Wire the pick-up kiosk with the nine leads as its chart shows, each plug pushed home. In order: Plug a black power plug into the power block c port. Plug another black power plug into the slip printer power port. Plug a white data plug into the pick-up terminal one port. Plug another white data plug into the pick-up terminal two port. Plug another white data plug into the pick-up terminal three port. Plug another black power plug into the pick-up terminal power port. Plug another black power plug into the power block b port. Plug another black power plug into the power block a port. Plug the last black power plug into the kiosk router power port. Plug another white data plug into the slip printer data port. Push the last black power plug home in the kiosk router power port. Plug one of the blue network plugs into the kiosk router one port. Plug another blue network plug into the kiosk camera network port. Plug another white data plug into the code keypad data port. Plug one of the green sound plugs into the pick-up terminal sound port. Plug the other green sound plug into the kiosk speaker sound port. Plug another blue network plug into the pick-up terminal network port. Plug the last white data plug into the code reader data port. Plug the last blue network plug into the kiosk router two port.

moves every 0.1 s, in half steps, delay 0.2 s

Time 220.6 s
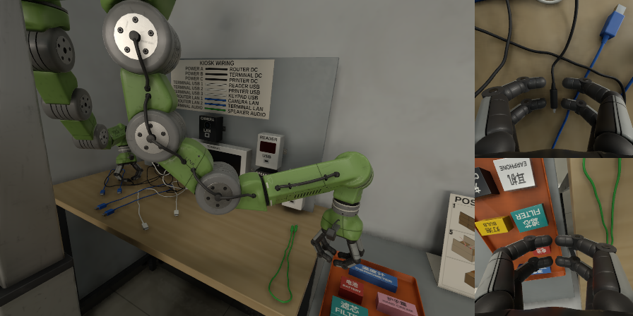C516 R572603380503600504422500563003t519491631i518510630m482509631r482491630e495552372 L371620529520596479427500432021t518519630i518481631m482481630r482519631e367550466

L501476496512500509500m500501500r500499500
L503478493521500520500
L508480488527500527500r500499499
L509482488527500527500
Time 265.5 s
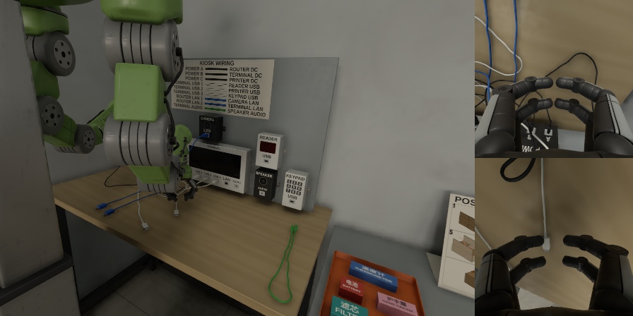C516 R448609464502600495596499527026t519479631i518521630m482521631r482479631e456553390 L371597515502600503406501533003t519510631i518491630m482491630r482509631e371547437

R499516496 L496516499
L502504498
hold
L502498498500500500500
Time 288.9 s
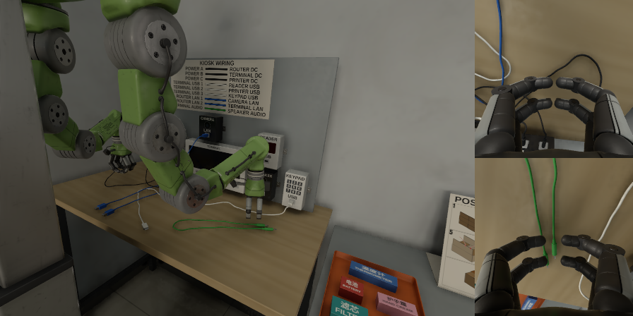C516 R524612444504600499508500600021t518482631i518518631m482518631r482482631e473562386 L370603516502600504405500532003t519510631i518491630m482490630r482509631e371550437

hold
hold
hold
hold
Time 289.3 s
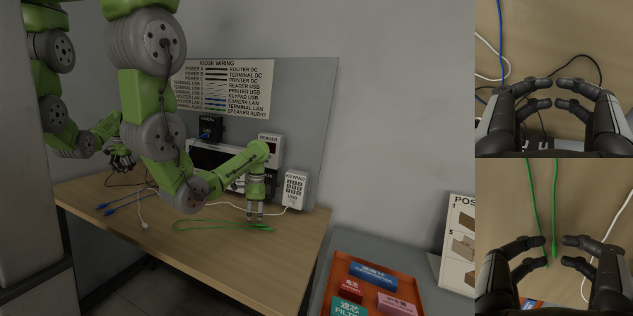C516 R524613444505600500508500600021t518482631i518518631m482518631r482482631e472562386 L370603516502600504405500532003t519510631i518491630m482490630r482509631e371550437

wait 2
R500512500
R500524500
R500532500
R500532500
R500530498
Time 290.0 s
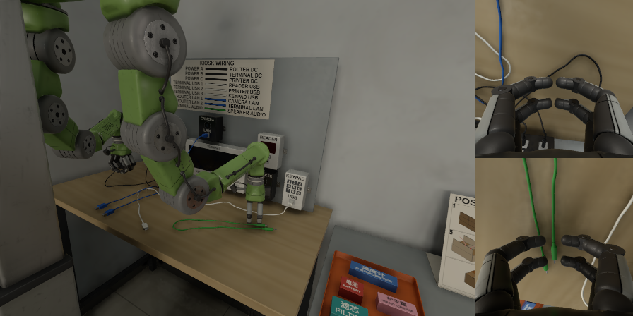C516 R525616444505600500508500600021t518482631i518518631m482518631r482482631e472563386 L370603516502600504405500532003t519510631i518491630m482490630r482509631e371550437

R500522498
R500512498
hold
Rt500505500i500495500m500495500r500505500
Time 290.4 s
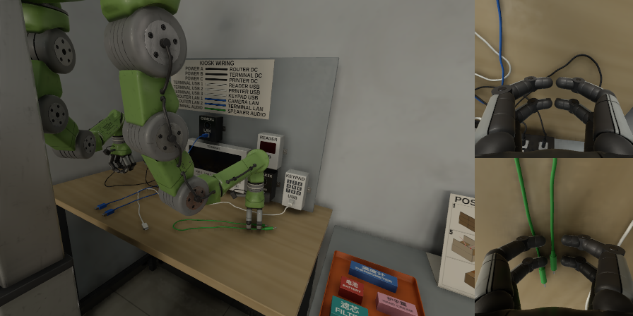C516 R525622445505600500508500600021t518481630i518518630m482518631r482482631e472563386 L370603516502600504405500532003t519510631i518491630m482490630r482509631e371550437

hold
Rm500494500r500505500
Rt500503501i500495501m500494500r500505500
Rt500503501m500494500r500505500
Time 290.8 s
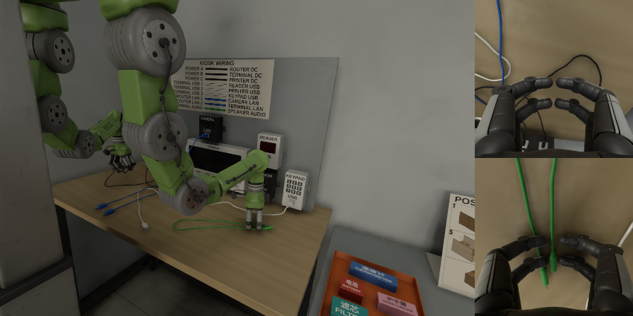C516 R525622445505600500508500600013t518485630i518514630m482514631r482485631e472563386 L370603516502600504405500532003t519510631i518491630m482490630r482509631e371550437

Rt500503500i500495500m500494499r500505500
Rt500504500i500495500m500500499r500500499
R500506498t500504500i500495500r500500499
Rt500504500i500495500
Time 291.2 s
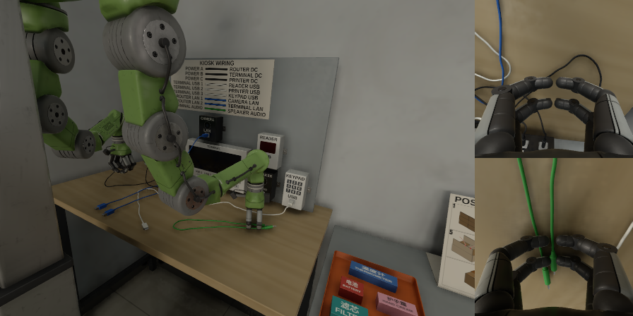C516 R525622445505600500508500600005t518488630i518509630m482510632r482488631e472563386 L370603516502600504405500532003t519510631i518491630m482490630r482509631e371550437

Rt500504500i500495500
Rt500499500i500495500
Ri500495500
Rt500504497i500494496m500493496r500506497
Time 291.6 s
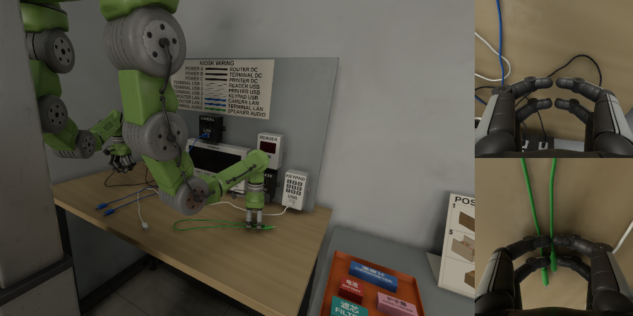C516 R525622445505600500508500600000t519490631i518506631m482511631r482487630e472563386 L370603516502600504405500532003t519510631i518491630m482490630r482509631e371550437

Rt500513492i500483487m500482488r500518489
Rt500520486i500474477m500473478r500527479
Rt500521485i500472475m500472476r500529477
Rm500472476
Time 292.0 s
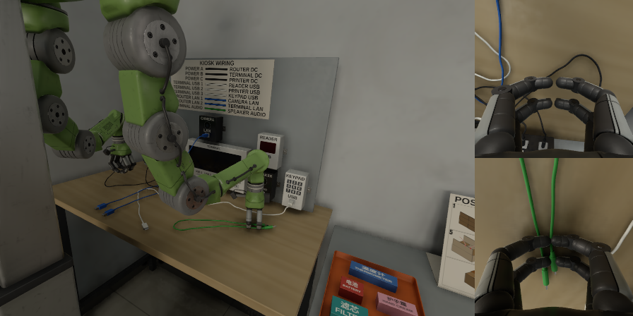C516 R525622445505600500508500600000t519490629i518504629m482509630r482488629e472563386 L370603516502600504405500532003t519510631i518491630m482490630r482509631e371550437

Rt500520485i500472475
hold
hold
hold
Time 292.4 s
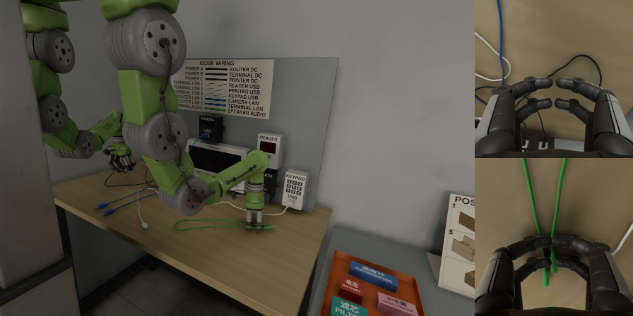C516 R525622445505600500508500600000t519491629i518504629m482509629r482489629e472563386 L370603516502600504405500532003t519510631i518491630m482490630r482509631e371550437

hold
hold
hold
R500498498
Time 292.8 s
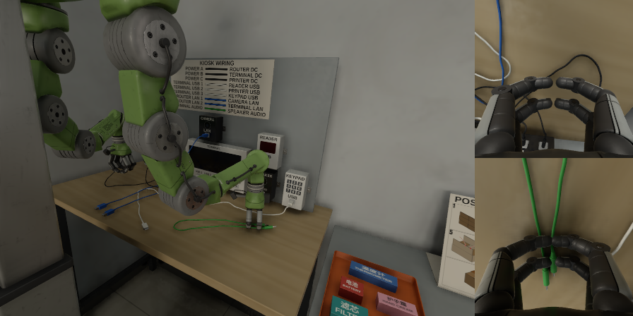C516 R525622445505600500508500600000t519492629i518504629m482509629r482489629e472563386 L370603516502600504405500532003t519510631i518491630m482490630r482509631e371550437

R498488498m500471476
R502472498r500529477
R500460498
R500456498
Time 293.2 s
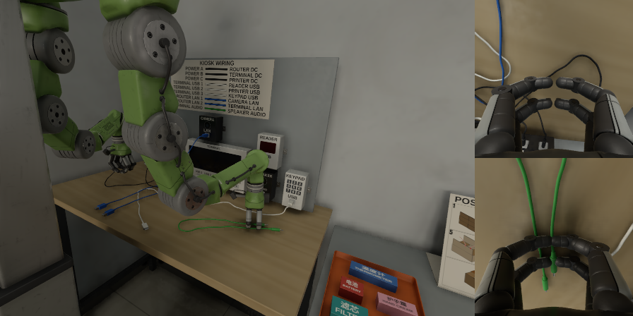C516 R525620445505600500508500600000t519492629i518503629m482509629r482489629e472563386 L370603516502600504405500532003t519510631i518491630m482490630r482509631e371550437

R497460497i500472475
R500470498
R500486498500500500500
Rt499520485
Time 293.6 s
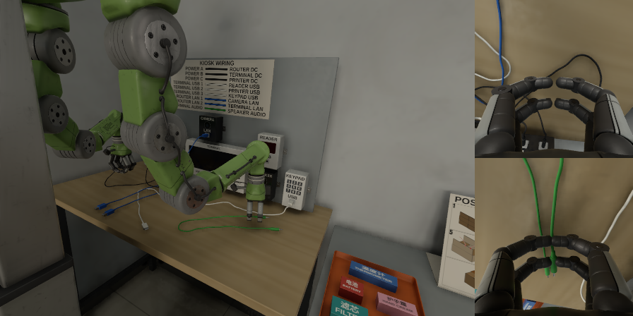C516 R525612444505600500508500600000t519492629i518503629m482509629r482489629e473562386 L370603516502600504405500532003t519510631i518491630m482490630r482509631e371550437

hold
Ri500472474
Rt500520484
hold
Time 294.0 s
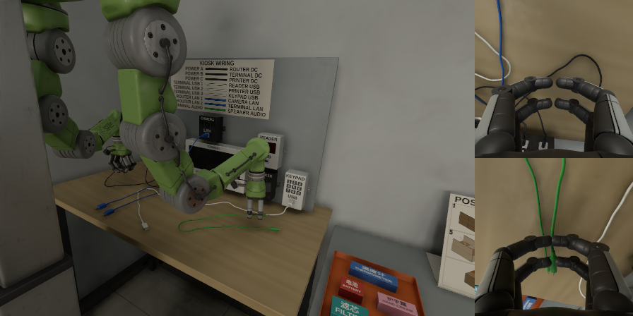C516 R525611445505600500508500600000t518492630i518504630m482509629r482489629e473562386 L370603516502600504405500532003t519510631i518491630m482490630r482509631e371550437

hold
Ri500471473
hold
Rr500530477
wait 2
Rr500530476
R495498503500496500500m500470475
R488498511500492500500t500520484
R475496524500478500500
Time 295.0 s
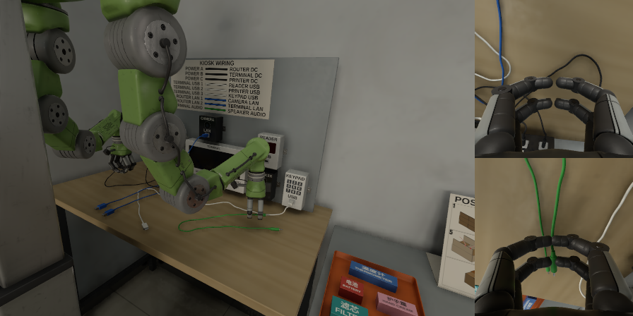C516 R525611445505600500508500600000t518492630i518504630m482509630r482489630e473562386 L370603516502600504405500532003t519510631i518491630m482490630r482509631e371550437

R458496540500458502500
R446496551500438502500t500521483
R441494557500424502500
R441494557498418502500
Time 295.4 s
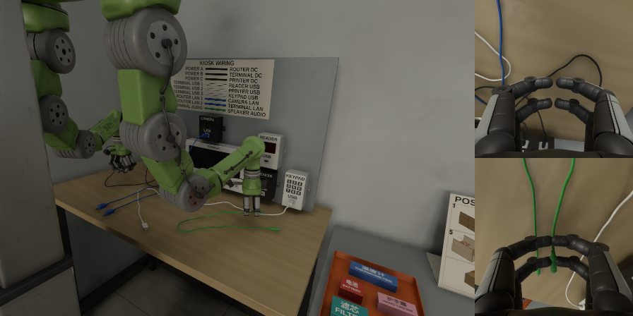C516 R518611451504600501486500599000t518492630i518504630m482509630r482489630e472562389 L370603516502600504405500532003t519510631i518491630m482490630r482509631e371550437

R443494558498414502500
R446496561498418502500
R448496567500428502500
R452494568500446502500
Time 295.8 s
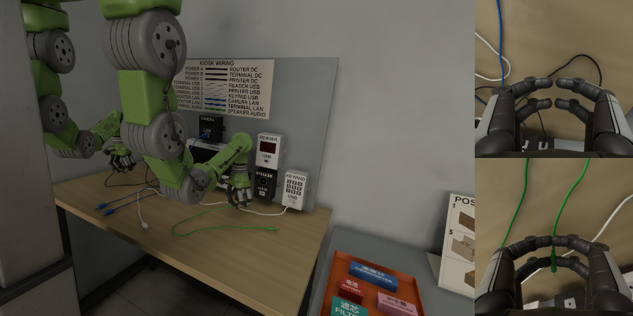C516 R505610466502600501427501568000t519492630i518504630m482509630r482489630e471559396 L370603516502600504405500532003t519510631i518491630m482490630r482509631e371550437

R461496564500472502500
R477496561
R493498559
R506500552502500502500
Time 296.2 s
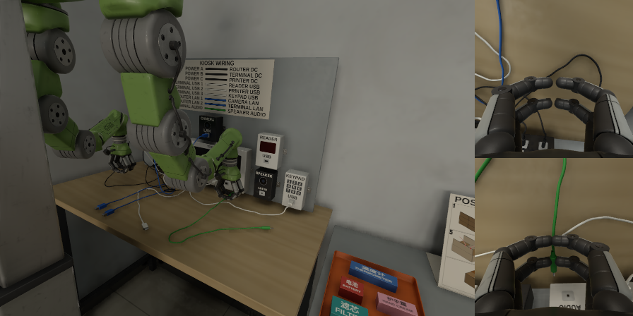C516 R497610478501600501412501548000t519492630i518504630m482509630r482489630e471555407 L370603516502600504405500532003t519510631i518491630m482490630r482509631e371550437

R513500538
R513498522
hold
hold
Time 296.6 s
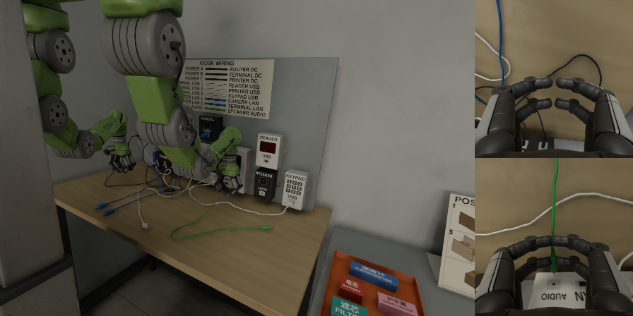C516 R498610489500600501412500548000t519492630i518504630m482509630r482489630e474550415 L370603516502600504405500532003t519510631i518491630m482490630r482509631e371550437

R501498496
hold
hold
R503500503
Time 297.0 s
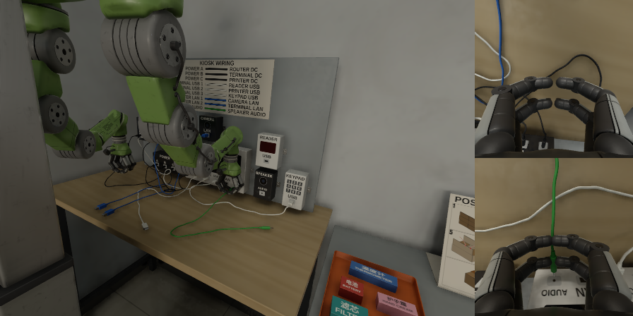C516 R498610489500600502412500548000t519492630i518504630m482509630r482489630e474551415 L369603516502600504405500532003t519510631i518491630m482490630r482509631e371550437

R506500507
R506498509
R505498505i500470472
R505498505
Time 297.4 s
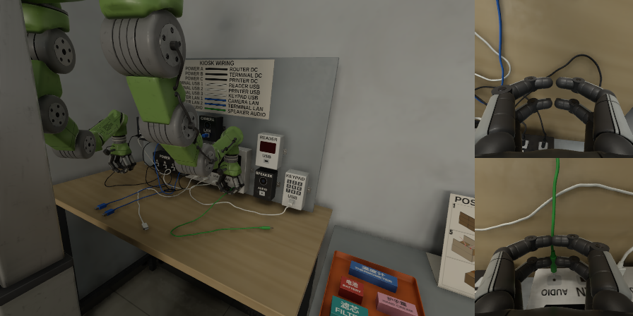C516 R499610491500600502412500548000t519492630i518504630m482509630r482489630e474549416 L370603516502600504405500532003t519510631i518491630m482490630r482509631e371550437

R505498505
R505498505
R505498505502500498500
R506498507503500497500
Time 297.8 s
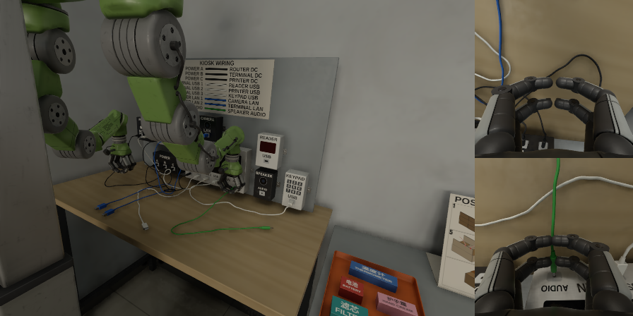C516 R500610492500600502412500548000t519492630i518504630m482509630r482489630e475548418 L370603516502600504405500532003t519510631i518491630m482490630r482509631e371550437

R506498509505500497500
R506496509
R509494510504500499500
R509494510
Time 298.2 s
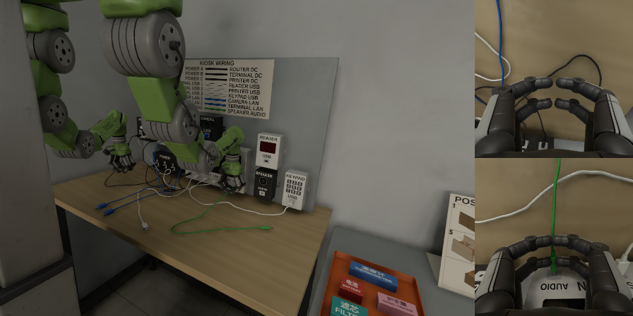C516 R501610494502600504412500548000t519492630i518504631m482509630r482489630e475548418 L369603516502600504405500532003t519510631i518491630m482490630r482509631e371550437

R509492512
R512492516
R512492518
hold
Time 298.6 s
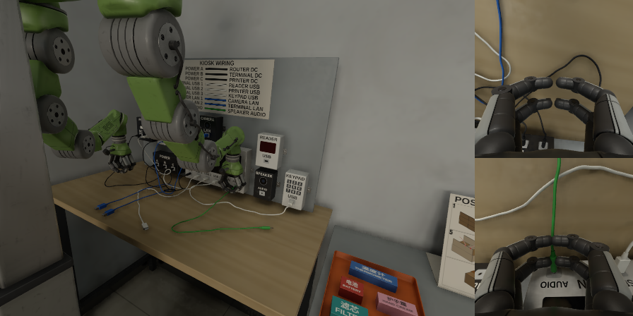C516 R501610494502600504412500548000t519492630i518504631m482508630r482489630e476547419 L369603516502600504405500532003t519510631i518491630m482490630r482509631e371550437

Rm500470474
Rr500531475
hold
hold
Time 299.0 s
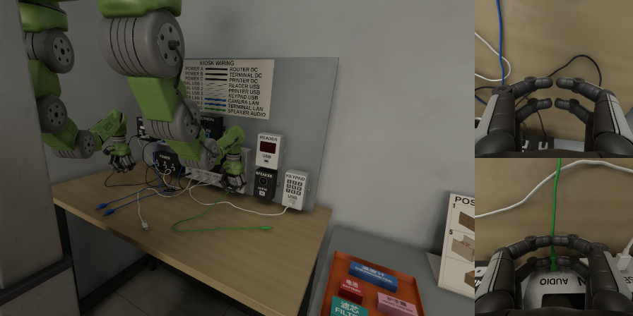C516 R502610495502600504412500548000t519492630i518504631m482508630r482489630e476547420 L369603516502600504405500532003t519510631i518491630m482490630r482509631e371550437

R505496505t500519485i500473475m500473477r500528478
R502498500t500509492i500487488m500485489r500516489
Rt500496499i500506498m500502498r500500498
Rt500491500i500513500m500508500r500494500
Rt500490501i500514501m500510501r500493501
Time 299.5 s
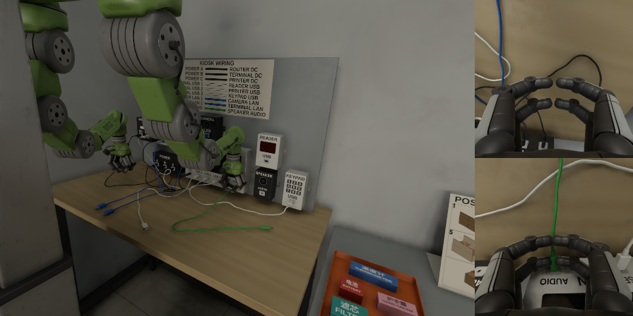C516 R502610495502600505412500548000t519491629i518507629m482510629r482488629e476547419 L370603516502600504405500532003t519510631i518491630m482490630r482509631e371550437

Rt500492502m500509502r500493502
Rt500498501i500504501m500504501r500497501
R499496494m500500501r500500501
R498486492i500499500m500498500r500501500
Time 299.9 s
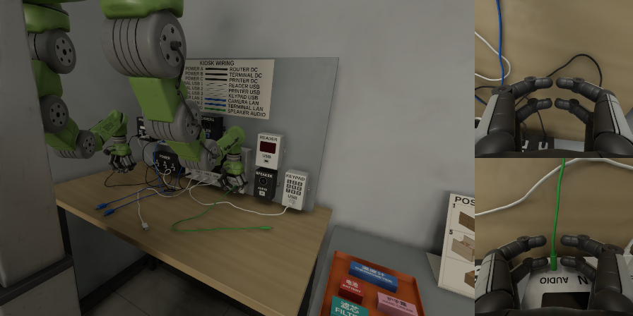C516 R502610496502600505412500548020t519482631i518518631m482519631r482482631e476547419 L370603516502600504405500532003t519510631i518491630m482490630r482509631e371550437

R495476489
R491474479
R486476466500502500500t500499500i500501500m500501500r500499500
R483482444500508500500
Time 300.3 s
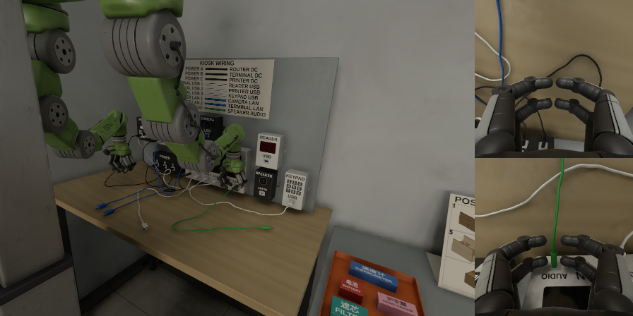C516 R501606494502600505412500548019t519483631i518518631m482517631r482483631e475549417 L370603516502600504405500532003t519510631i518491630m482490630r482509631e371550437

R489490425500516500500
R511498411498532500500
R534502408498550500500
R555506407498568500500
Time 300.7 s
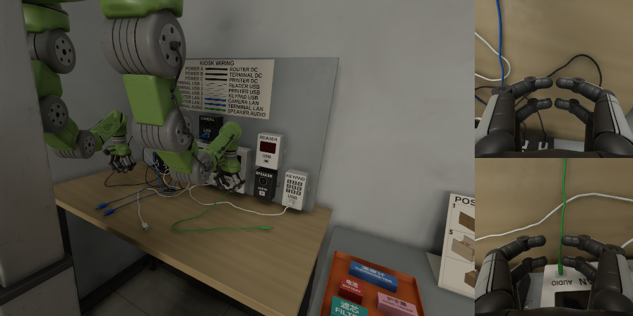C516 R501604477504600505422500562021t519482631i518518631m482518631r482482631e472555405 L369603516502600504405500532003t519510631i518491630m482490630r482509631e371550437

R569508406498580500500
R575510405498584500500
R573510405498580500500
R568510413498562500500
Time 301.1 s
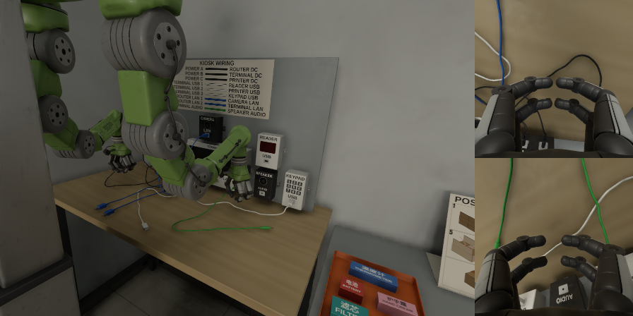C516 R513605461505600503460499592021t519482631i518519631m482518631r482482631e472560393 L370603516502600504405500532003t519510631i518491630m482490630r482509631e371550437

R562510420500544500500
R552516433500522500500
R540524444
R525528466
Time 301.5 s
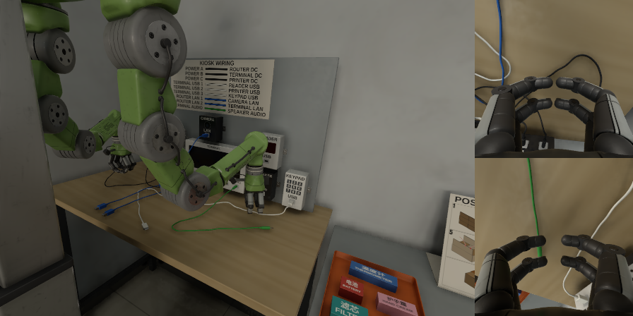C516 R525607444505600502493499600021t519482631i518519631m482518631r482482631e473561386 L370603516502600504405500532003t519510631i518491630m482490630r482509631e371550437

R511528483
R503518495
hold
hold
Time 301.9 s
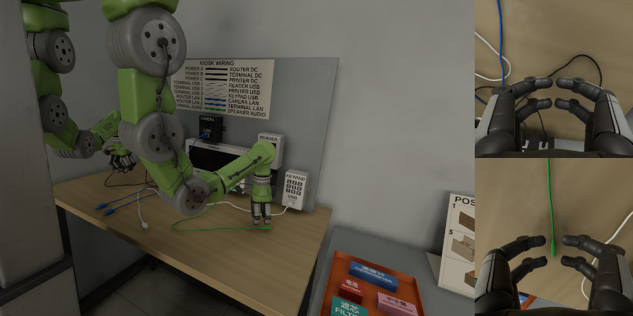C516 R529613439505600501493499600021t519482631i518519631m482518631r482482631e473562384 L370603516502600504405500532003t519510631i518491630m482490630r482509631e371550437

hold
R500510498500502500500
R500524498
R500532498500502500500
R500534498
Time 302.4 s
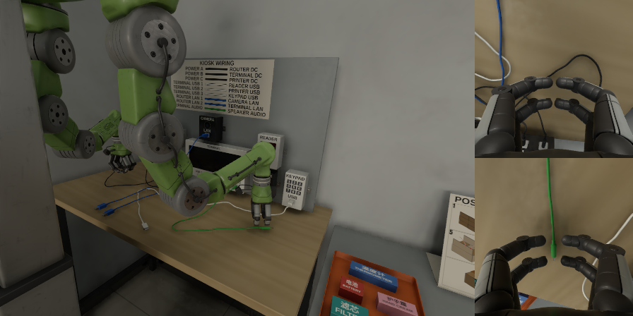C516 R529615440505600501494500600021t519482631i518519631m482518631r482482631e473563384 L370603516502600504405500532003t519510631i518491630m482490630r482509631e371550437

R500530498
R500522498
R500512498
hold
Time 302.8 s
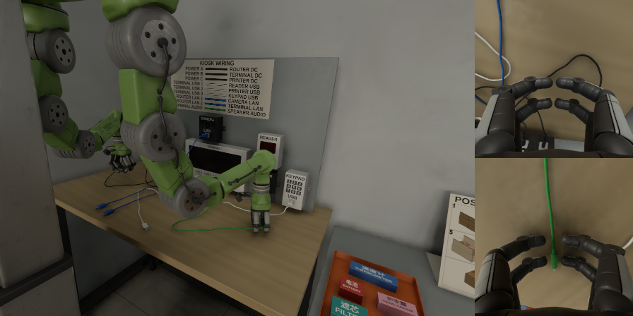C516 R529621440505600500494500600021t519482631i518519631m482518631r482482631e473563384 L370603516502600504405500532003t519510631i518491630m482490630r482509631e371550437

hold
Rt500503501i500498501m500497500r500503500
Rt500505501i500495501m500494500r500505500
Rr500505500
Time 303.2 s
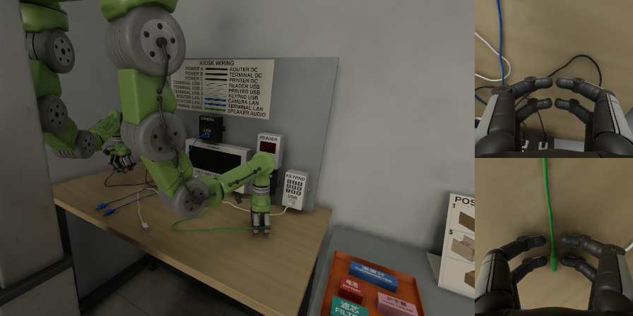C516 R529622440505600501494499600020t519482630i518518630m482518631r482482631e473563384 L370603516502600504405500532003t519510631i518491630m482490630r482509631e371550437

Rt500503500i500495500m500494499r500506499
Rt500502500i500495500m500494499r500506499
Rt500502501m500494500r500505500
Rt500503501i500496501m500500499r500499500
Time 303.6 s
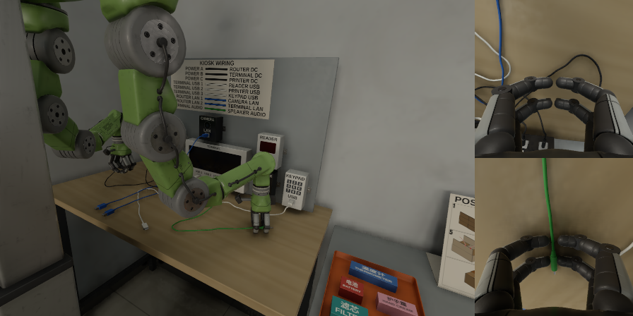C516 R529622440505600501494499600009t519487630i518512630m482511631r482488631e473563384 L370603516502600504405500532003t519510631i518491630m482490630r482509631e371550437

Rt500503501i500496501r500499500
Rt500503500i500496500m500501499
Rt500504500i500495500
hold
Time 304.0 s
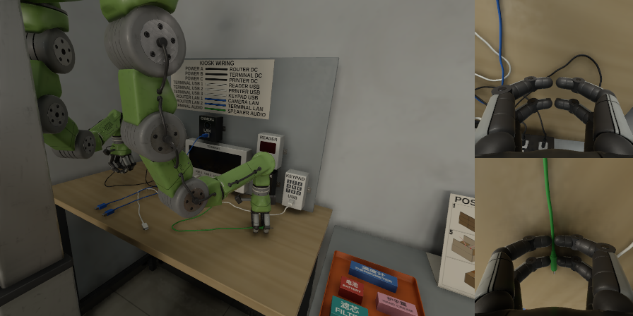C516 R529622440505600501494499600001t519491630i518508630m482512630r482487631e473563384 L370603516502600504405500532003t519510631i518491630m482490630r482509631e371550437

Ri500495500
Rt500503498i500494497m500494497r500507496
Rt500511492i500482487m500482488r500519487
Rt500518486i500473477m500473479r500528478
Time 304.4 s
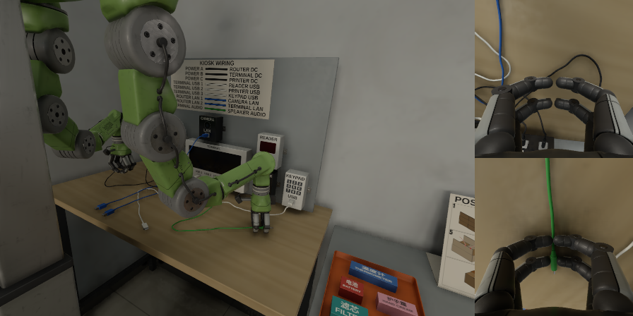C516 R529622440505600501494499600000t519492631i518507631m482511630r482488631e473563384 L370603516502600504405500532003t519510631i518491630m482490630r482509631e371550437

Rt500520484i500471474m500471476r500529476
Ri500472476
Rt500518486r500529477
hold
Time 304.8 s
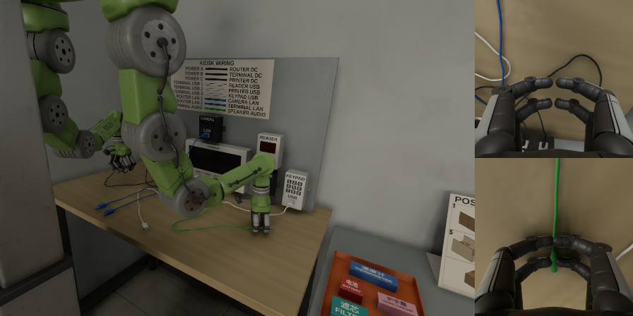C516 R529622440505600501494499600000t519494629i518505629m482510629r482490629e473563384 L370603516502600504405500532003t519510631i518491630m482490630r482509631e371550437

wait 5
R497500497
R497492497
R500480498
R500464500
R500456498
R500458498
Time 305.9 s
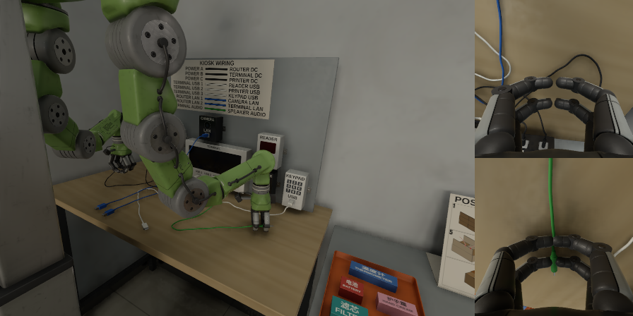C516 R529618440505600501494500600000t519494629i518505629m482510629r482490629e473563384 L370603516502600504405500532003t519510631i518491630m482490630r482509631e371550437

R499466496
R500478498
hold
hold
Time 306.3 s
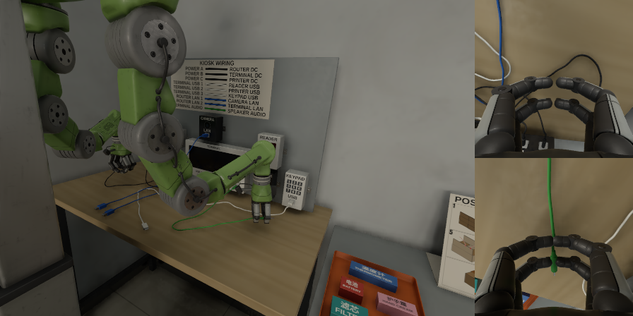C516 R529611439505600501494499600000t519494629i518505629m482510629r482490629e473562384 L370603516502600504405500532003t519510631i518491630m482490630r482509631e371550437

hold
R496498509500490500500
R491496523500478500500
R485494540500452500500
